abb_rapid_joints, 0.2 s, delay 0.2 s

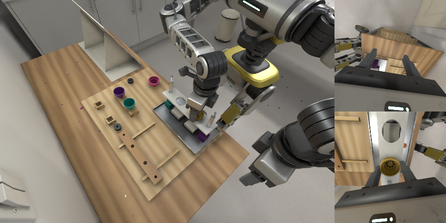R joints 78 -15 -82 70 -104 96 -34, 377 156 930, 0 0 -100, -89 -46 0, 53. L joints 91 79 -82 107 93 -99 -49, 384 394 1011, 1 0 -100, 98 21 1, 72. Torso joints 415. Base. Camera 627 380 1398, -28 -49 -83, -89 46 3
T_ROB_R: MoveAbsJ [77.9,-14.8,-82.1,70.3,-104.5,96.1,-34.2], vmax, fine, tool0;
T_ROB_R: g_MoveTo 53.4;
T_ROB_L: MoveAbsJ [91.2,79.5,-81.6,107.5,93.1,-98.7,-49.4], vmax, fine, tool0;
T_ROB_L: g_MoveTo 72.1;
Set_torso [415.1];
Set_base [0.0,0.0,0.0];

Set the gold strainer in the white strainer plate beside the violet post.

T_ROB_R: MoveAbsJ [77.7,-14.7,-82.3,70.5,-104.6,95.9,-34.1], vmax, fine, tool0;
T_ROB_R: g_MoveTo 68.3;
T_ROB_L: MoveAbsJ [91.2,79.5,-81.6,107.5,93.1,-98.8,-49.4], vmax, fine, tool0;
